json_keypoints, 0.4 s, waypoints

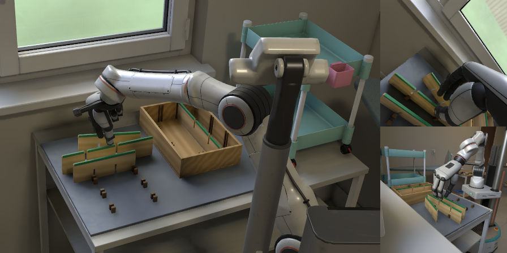R 610 477 858, 8 -20 -98, 92 39 -1, 24, tips 21 44 177, 33 89 178, 9 90 178, -14 57 94, -30 55 84. Base. Camera -988 449 1945, 83 -12 -54, -8 -99 9
{"arm": {"points": [600.5, 501.0, 974.9, 589.8, 468.8, 857.7, 629.9, 486.0, 857.5], "thumb": [20.8, 44.2, 176.9], "index": [33.2, 88.8, 177.9], "middle": [8.8, 89.6, 178.1], "ring": [-13.8, 56.7, 94.3], "little": [-30.0, 55.3, 84.3]}, "base": [0.0, 0.0, 0.000]}

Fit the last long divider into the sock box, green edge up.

{"arm": {"points": [600.7, 500.5, 959.0, 592.4, 470.4, 841.6, 627.3, 484.4, 841.6], "thumb": [21.8, 50.2, 175.9], "index": [33.2, 86.8, 177.9], "middle": [8.8, 86.6, 177.1], "ring": [-14.0, 57.6, 92.9], "little": [-29.7, 55.2, 84.3]}, "base": [0.0, 0.4, 0.000]}
